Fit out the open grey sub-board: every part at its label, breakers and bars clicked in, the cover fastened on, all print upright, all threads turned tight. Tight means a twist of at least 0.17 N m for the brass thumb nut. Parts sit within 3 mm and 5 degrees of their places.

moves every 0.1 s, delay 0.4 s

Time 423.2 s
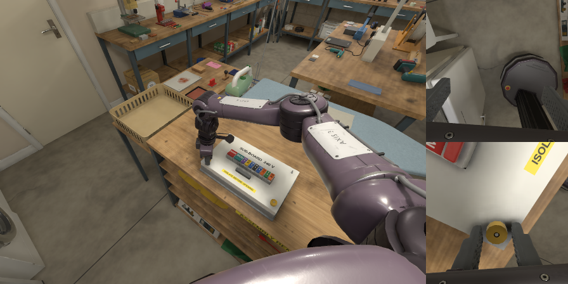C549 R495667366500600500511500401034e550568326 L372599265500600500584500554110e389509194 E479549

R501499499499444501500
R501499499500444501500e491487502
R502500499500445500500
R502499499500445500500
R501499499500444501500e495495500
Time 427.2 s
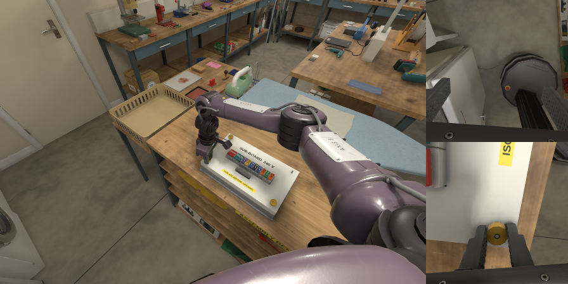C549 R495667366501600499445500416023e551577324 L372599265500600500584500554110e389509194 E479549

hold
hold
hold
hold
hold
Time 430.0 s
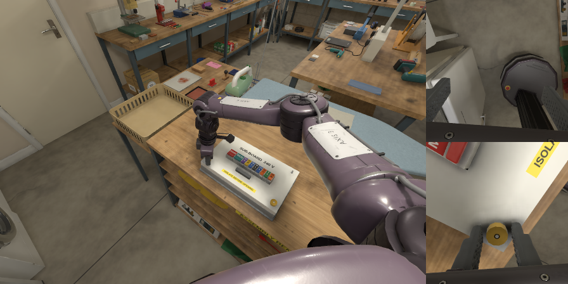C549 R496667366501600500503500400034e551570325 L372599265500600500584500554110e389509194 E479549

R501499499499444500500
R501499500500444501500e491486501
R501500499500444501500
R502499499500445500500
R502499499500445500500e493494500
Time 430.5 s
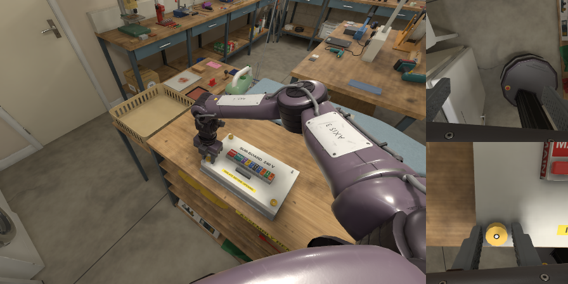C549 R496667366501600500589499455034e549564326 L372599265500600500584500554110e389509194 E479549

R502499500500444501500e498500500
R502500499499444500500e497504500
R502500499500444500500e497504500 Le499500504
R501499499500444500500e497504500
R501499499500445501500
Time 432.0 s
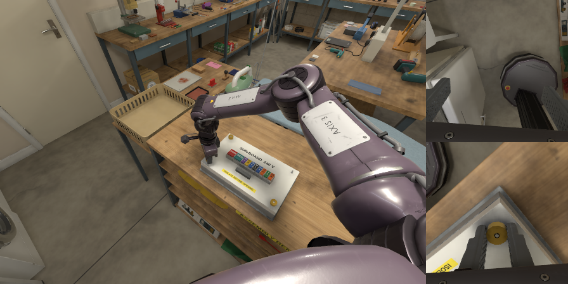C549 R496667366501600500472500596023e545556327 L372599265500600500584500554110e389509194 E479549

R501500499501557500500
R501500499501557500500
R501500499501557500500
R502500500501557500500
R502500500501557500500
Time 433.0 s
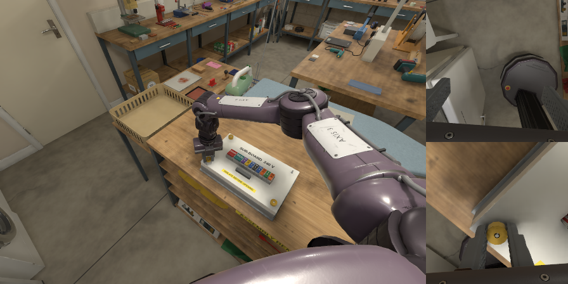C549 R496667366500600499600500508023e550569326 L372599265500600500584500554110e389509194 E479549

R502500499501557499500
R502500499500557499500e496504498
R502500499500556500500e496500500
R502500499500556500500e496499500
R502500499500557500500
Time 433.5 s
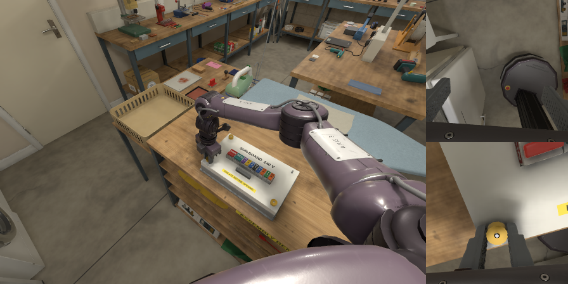C549 R496667366500600499553500415023e552575324 L372599265500600500584500554110e389509194 E479549

R502500499500557500500e496500500
R502500499500551500500
R502500499500539499500
R502500499500528499500e495498500
R502500499501521500500
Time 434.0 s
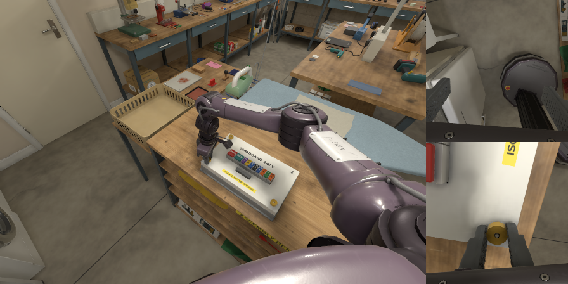C549 R496667366500600500440500420023e552577324 L372600265500600500584500554110e389509194 E479549

R502500499501513500500
R502500499500506500500
hold
hold
R502500500500501500512
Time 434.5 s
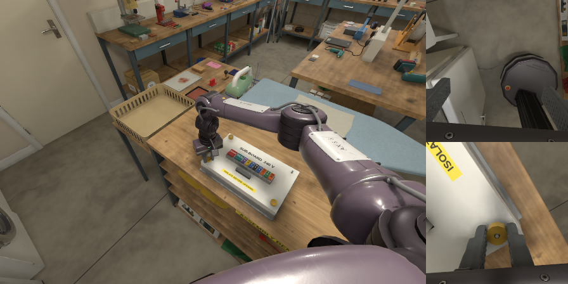C549 R496667366500600500406500465023e552577324 L372599265500600500584500554110e389509194 E479549

hold
hold
hold
hold
hold
hold
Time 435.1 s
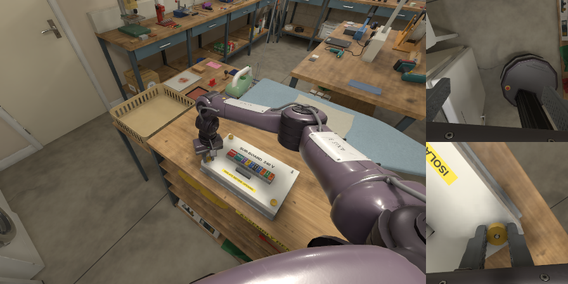C549 R496667366500600500405500469026e552577324 L372599265500600500584500554110e389509194 E479549

hold
hold
R501499499
hold
R501494499
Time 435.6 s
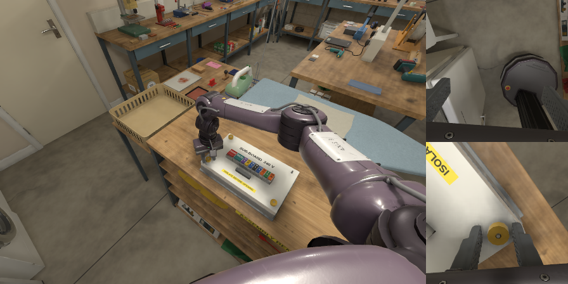C549 R496667366501600500405500470035e552577323 L372599265500600500584500554110e389509194 E479549

R501486499e500489503
R502480499e501483505
R502478499e501482504
R502483499e498488503
R502492499e498494501
hold
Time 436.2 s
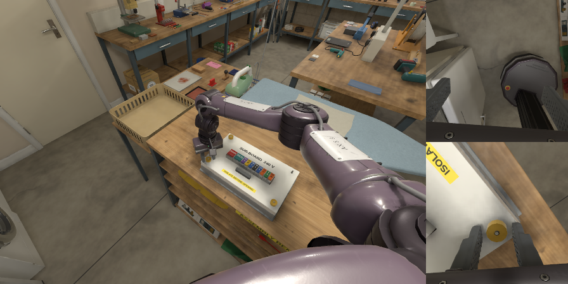C549 R495665366500600500405500470035e552575324 L372599265500600500584500554110e389509193 E479549

hold
R501499499
R501499499
B499498497
B495493490
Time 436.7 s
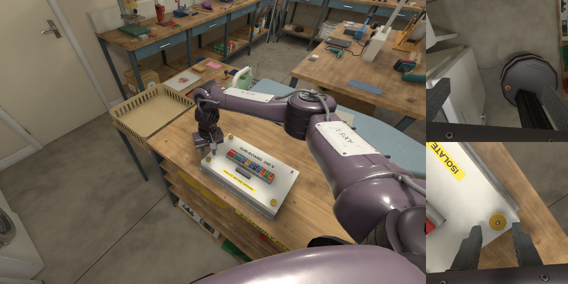C549 R496658366500600500405500470035e554569325 L372599265500600500584500554110e389509194 E479549

B489487479
B483480467
B478473457
B473467448
B469463440
B466460434
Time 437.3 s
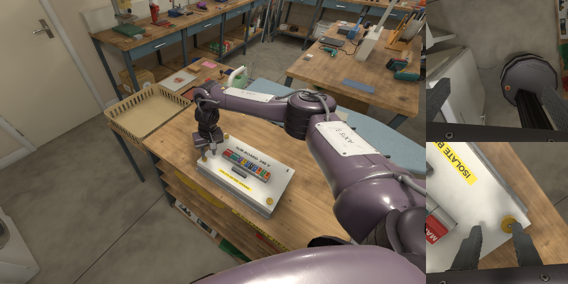C549 R497658366501600500405501470035e556569325 L373600265501600500584499554110e391509193 E479549

B463457429
B461455426
B459454424
B459454424
B461455425
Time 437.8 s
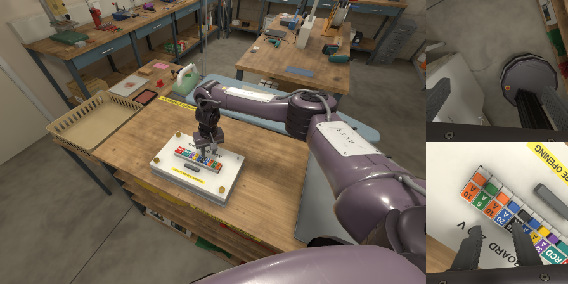C549 R496658366500600499405500470035e554569325 L372599264500600500584500554110e389509192 E479549

B463458429
B466461434
B469464441
B474468449
B478474458
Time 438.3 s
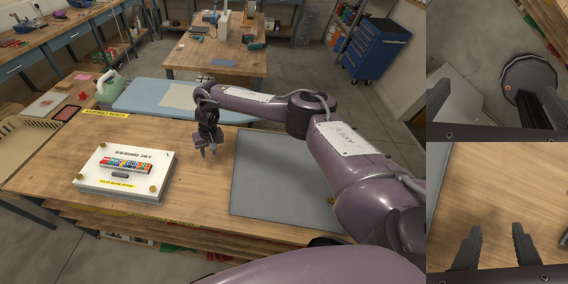C549 R495658366500600500405500470035e553569325 L372599264500600500584500554110e388509193 E479549

B484481468
B490487479
B496494490
hold
hold
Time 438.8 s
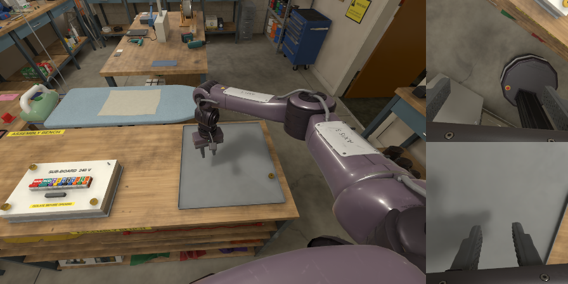C549 R495658366500600500405500470035e552569325 L371599265500600500584500554110e387509194 E479549

hold
hold
hold
hold
hold
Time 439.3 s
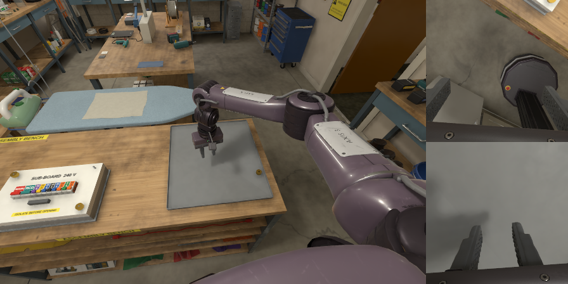C549 R496658366501600499405500470035e554569325 L372600265500600500584500554110e389509194 E479549

hold
R512490499500484500508e508483503
R527482498500468500500e523473503
R542484496500463500500 L503498498
R551491495500462501500
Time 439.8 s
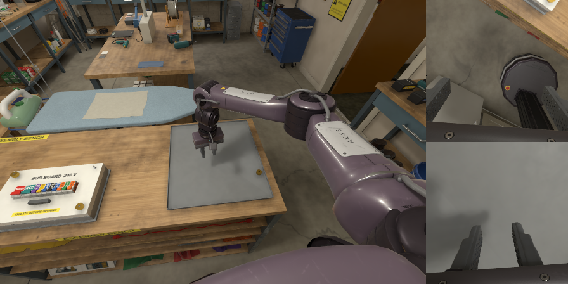C549 R495658366500600500405500470035e553569326 L372599265500600500584500554110e388509194 E479549

R554495496500463501500
R553498496499463500500
R551500496499462499500
R551502496500462500500
R551505496500462500500e531494484
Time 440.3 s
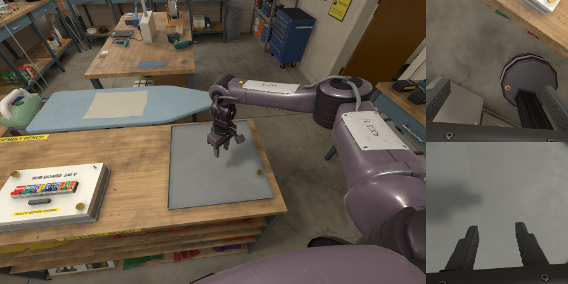C549 R512652365500600500433500425043e570560325 L372599265500600500584500554110e389509193 E479549

R549511495500462500500e525495485
R540519496500462500500e516499489
R531525497500462500500
R517524499500462500500
R506518499500465500500
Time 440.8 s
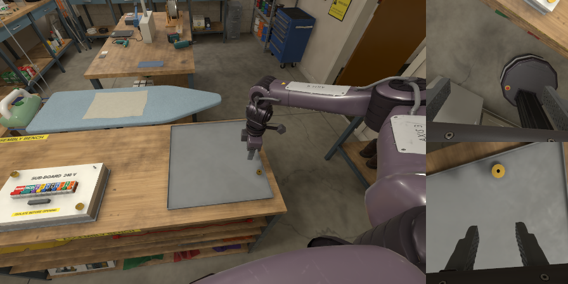C549 R540653363500600500499500400043e590556316 L372599265500600500584500554110e389509194 E479549

R502509499500479500500
R500502499501493500500
hold
R501499498500500500500
hold
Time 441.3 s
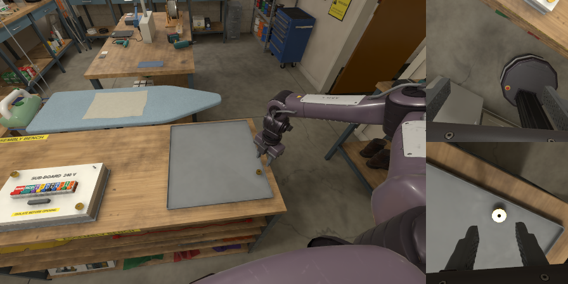C549 R554664362500600499565499424043e595557313 L371599265500600500584500554110e388509194 E479549

R500502499500500500494
R497515496
R496530493
R497535494
R499533497
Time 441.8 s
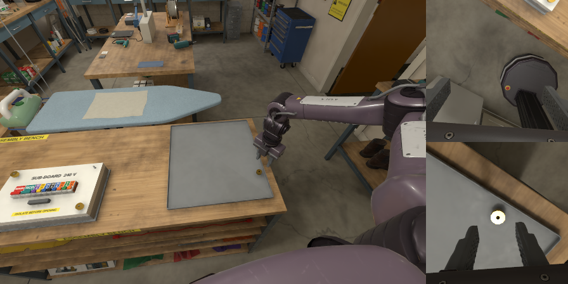C549 R554665362500600500570500428043e595557313 L372599265500600500584500554110e388509194 E479549

R500525499e487509506
R500515499e491506504
R500506499e495504502
hold
R501499499
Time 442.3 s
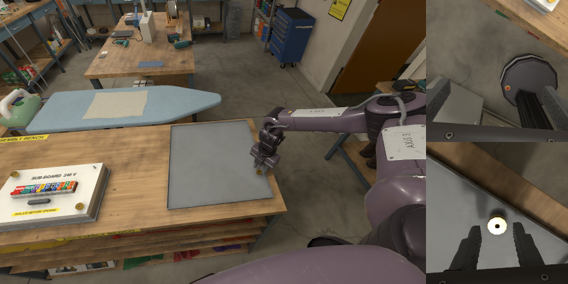C549 R553680360500600499569499428037e590564315 L372599265500600500584500554110e389509194 E479549

R501499499500501500462
hold
hold
hold
hold
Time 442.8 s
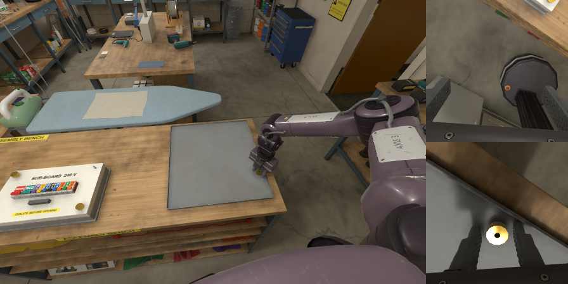C549 R553685360500600500570500428037e588566316 L372599265500600500584500554110e388509194 E479549

hold
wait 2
R501484499
R501466500
R500454499
R500449498
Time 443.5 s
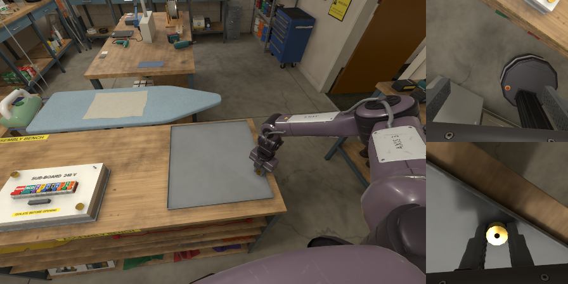C549 R553685360500600500569500428023e588566316 L372599265500600500584500554110e388509194 E479549

R500453499
R500464499
R500481499
R500494500
hold
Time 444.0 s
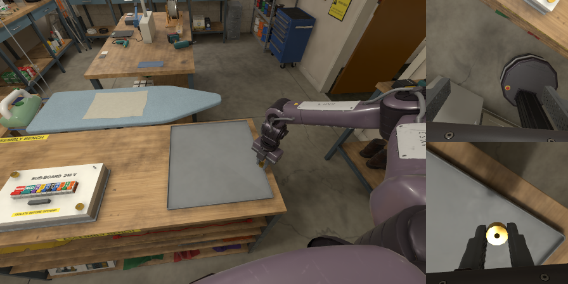C549 R553666360500600500569500427023e595558312 L372599265500600500584500554110e388509194 E479549

hold
hold
hold
hold
hold
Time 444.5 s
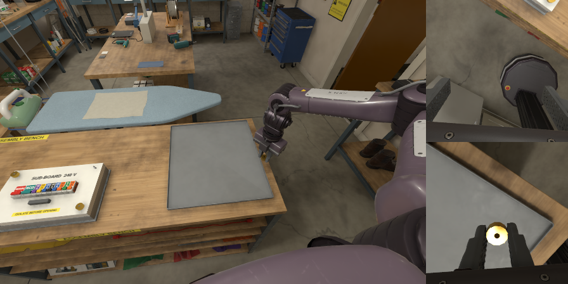C549 R553657360500600500569500428023e598555311 L372599265500600500584500554110e388509194 E479549

hold
B501502503
B505507512
B510515525
B514523538
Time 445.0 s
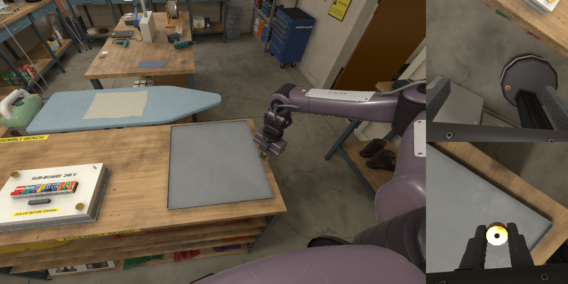C549 R553657360500600500569500428023e598555311 L372599265500600500584500554110e388509194 E479549

B518531549
R495498498 B522537559
B524541566
B525543571
B525545573
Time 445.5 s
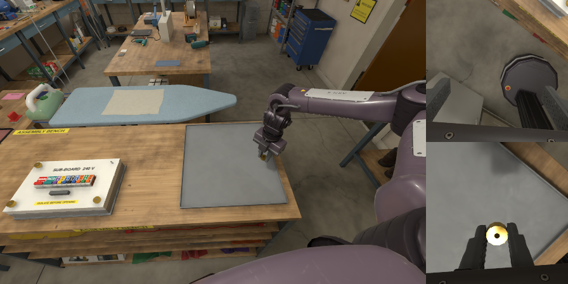C549 R551657360499600500569500428023e598555309 L370599265500600500584500554110e387509196 E479549

B525545573
B524543571
B523540566
B521536558
B518530549
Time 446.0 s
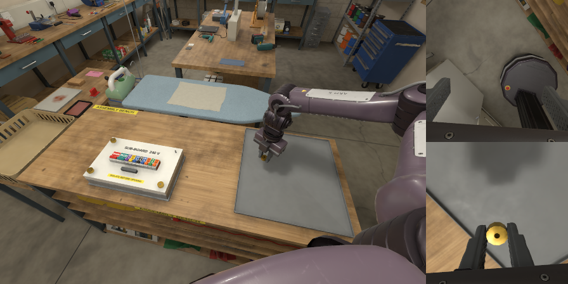C549 R553657360500600499569500427023e603555306 L372599265500600500584500554110e391509195 E479549

B514523539
B509515526
B505508513
hold
hold
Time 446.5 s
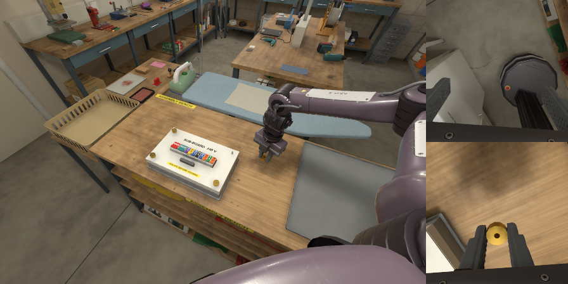C549 R553656360501600500569499428023e602555308 L372600265501600500584499554110e391509194 E479549

hold
hold
hold
hold
hold
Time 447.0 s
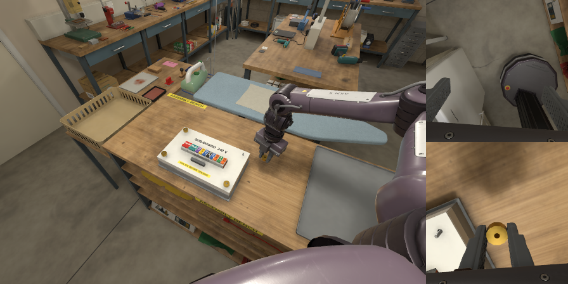C549 R553657360500600500569500427023e597555311 L372599265500600500584500554110e388509194 E479549

hold
hold
R501499499500497500500
R498494501500482500500
R494489503500465500500
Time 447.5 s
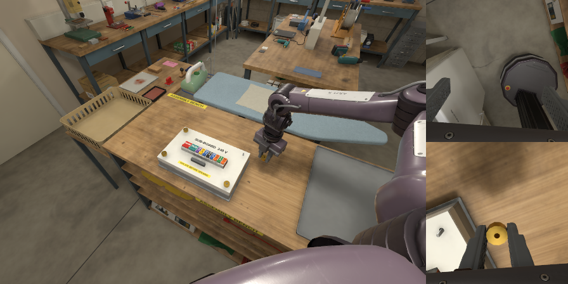C549 R553657360500600500569500428023e598555311 L372599265500600500584500554110e389509194 E479549

R491490505500458500500
R490493506500457500500
R490495507500457500500e485491510
R489496507500457500500
R489498507500457500500
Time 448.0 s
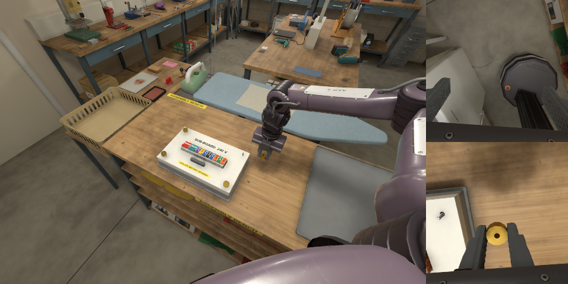C549 R551654361500600500590500457023e597554311 L372599265500600500584500554110e388509194 E479549

R489499507500457501500
R489499508501457501500
R489499507501457500500
R489500507500457500500
R489501507500457500500
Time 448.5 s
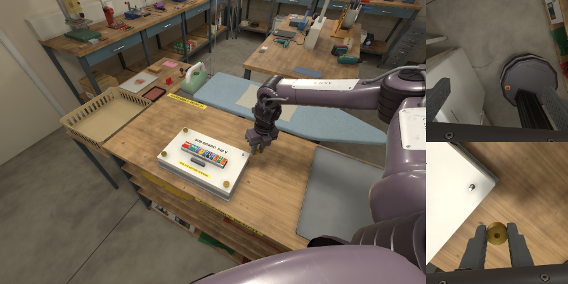C549 R545653366501600499593500537023e590551316 L372600265500600500584500554110e388509194 E479549

R489502507500457500500e482501508
R489504507500457500500e485507507
R491507505500457501500e485507506
R494509504500458501500
R496510503500464500500
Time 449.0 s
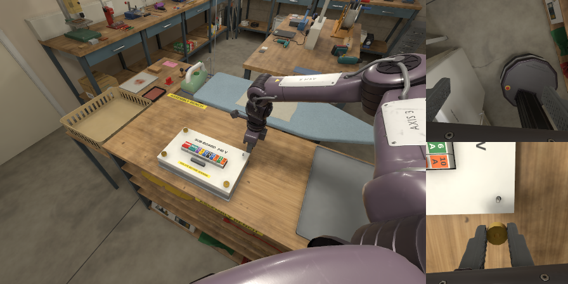C549 R538653370500600500535500593023e582548320 L372600265500600500584500554110e388509194 E479549

R498510501500473500500
R500507499501485500500
hold
R501499499500499500500
hold
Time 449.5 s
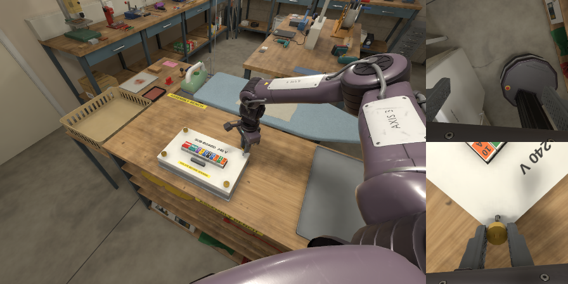C549 R534658373500600500462500593023e575550323 L372599265500600500584500554110e389509194 E479549

hold
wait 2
R500505498
R500510498
R501509499
R501505500
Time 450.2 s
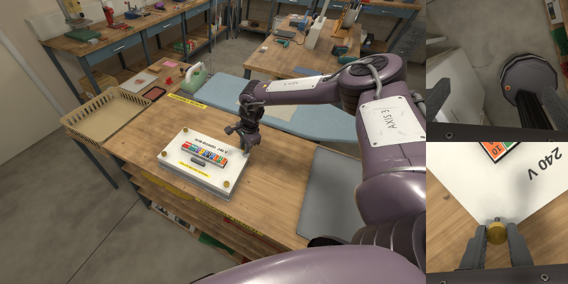C549 R534659373500600500454500589023e574550323 L372599265500600500584500554110e389509194 E479549

R501504499
R501504499
R501502499
hold
hold
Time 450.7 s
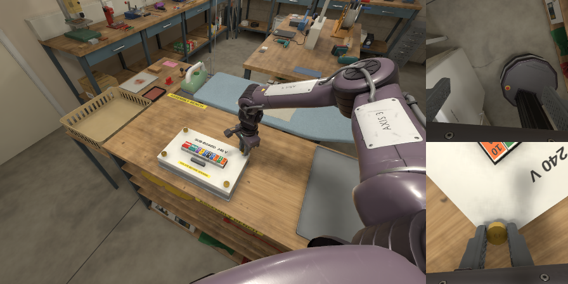C549 R534663373500600500454500589023e573552324 L372599265500600500584500554110e389509194 E479549

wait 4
R501502500
R501505500
R500505499
R500504499500504501500
R500502499500525501500
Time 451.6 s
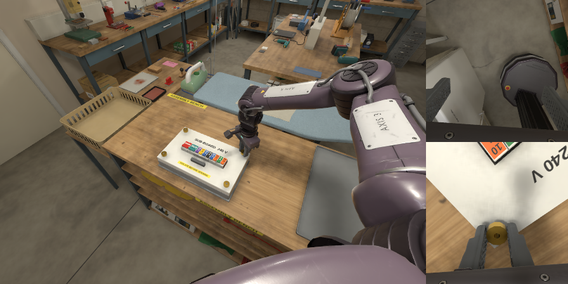C549 R534664373500600500454500589023e573553324 L372599265500600500584500554110e389509194 E479549

R500500500500546500500
R500500500500555500500
R500500500500557500500
R500500500500558500500
R500500500500558500500
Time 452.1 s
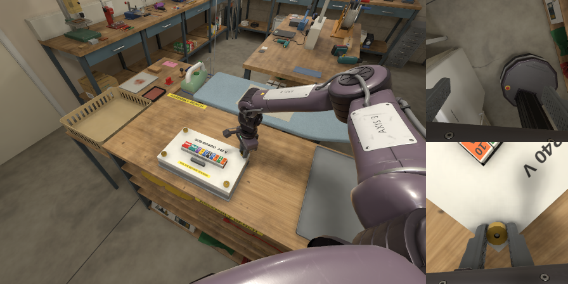C549 R534667374500600500489500599023e573557324 L372599265500600500584500554110e388509194 E479549

R500500500500557501500
R500499500500557501500
R500499500500558500500e499508499
R500499500500558500500
R500499500500557500500
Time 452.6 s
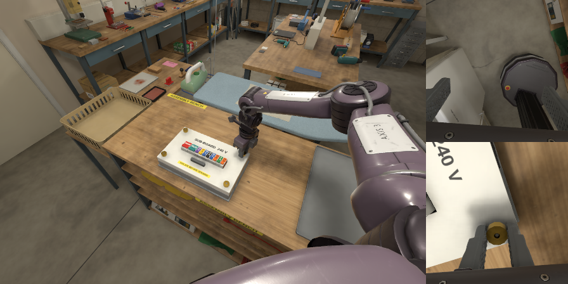C549 R534667374500600500577500564023e575562323 L372599265500600500584500554110e388509194 E479549

R500499500500557500500
R500499500500558500500
R500499500500558500500
R500499500500557500500
R500499500500557500500
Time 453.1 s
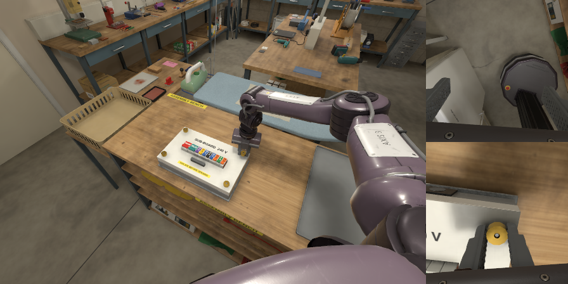C549 R534667373500600500592500462023e577567321 L372599265500600500584500554110e388509194 E479549

R500499500500557500500e497505500
R500499500500557500500
R500499500500557500500
R500499500500558500500
R500499500500558500500
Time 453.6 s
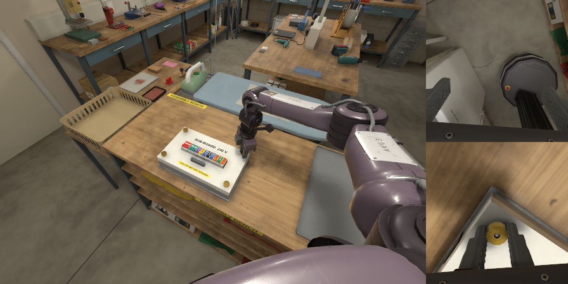C549 R534667373500600500508500400023e578573320 L372599265500600500584500554110e388509194 E479549

R500499500500557500500e497504499
R500499500500557501500e497500501
R500499500500554501500
R500499500500533500500
R500499500500511500500
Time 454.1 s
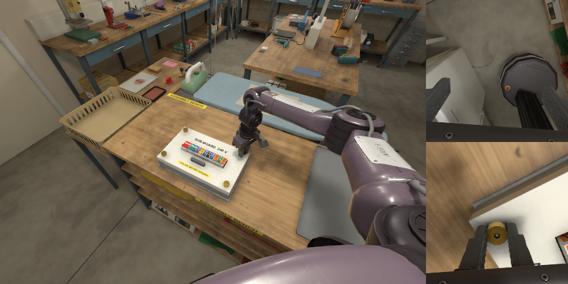C549 R534667373500600500415500447023e578577318 L372599265500600500584500554110e388509194 E479549

hold
hold
R500499500500500500511
hold
hold
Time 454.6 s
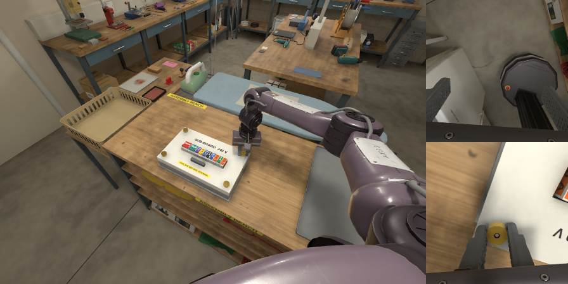C549 R534667374500600500400500507023e578578318 L372599265500600500584500554110e388509194 E479549

hold
hold
hold
R501499498500495500500
R501499498501476500500
R501499498501455501500
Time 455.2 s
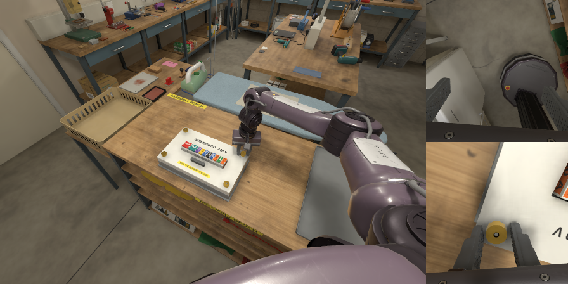C549 R534667374500600500400500507034e578578318 L372600265500600500584500554110e388509194 E479549

R501499499500446500500
R501500499500444500500e496490505
R500500499500444500500
R501499499500444500500
R501499499500444500500
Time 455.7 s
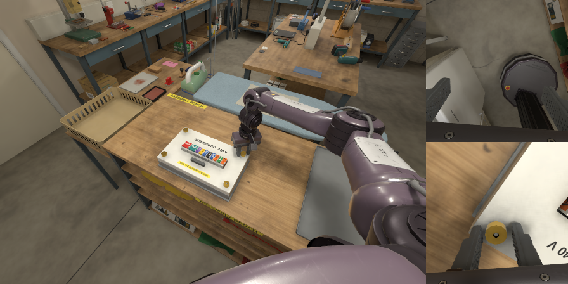C549 R534667373499600500404500471034e578577318 L372600265500600500584500554110e389509194 E479549

R501499499501445500500
R500499499501444500500
R501499498500444500500
R500499499500444500500e494490504
R501500499500444500500
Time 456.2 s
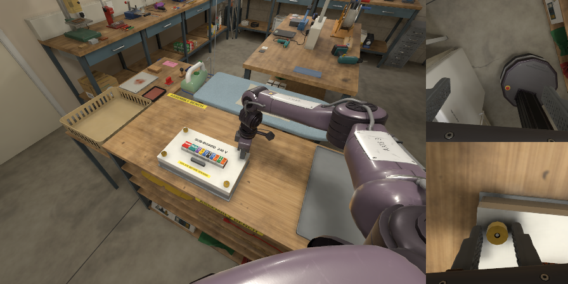C549 R534667373500600500479500402034e578572320 L372599265500600500584500554110e389509194 E479549

R501500499500445500500
R501499499500445500500
R500499499500444501500
R500499498500444501500e494488504
R500499499501444500500
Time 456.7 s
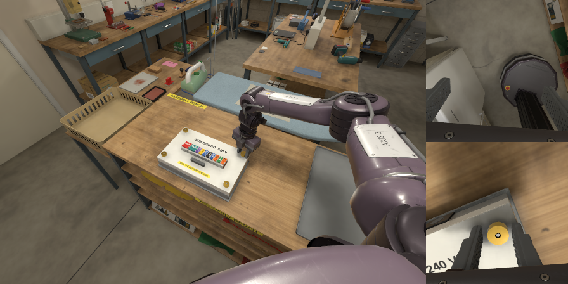C549 R534667374500600500576500435034e577567321 L372600265500600500584500554110e388509194 E479549

R501499500501444500500
R501500499500444500500
R501499499500444500500
R501499499500445500500
R501499499500448500481
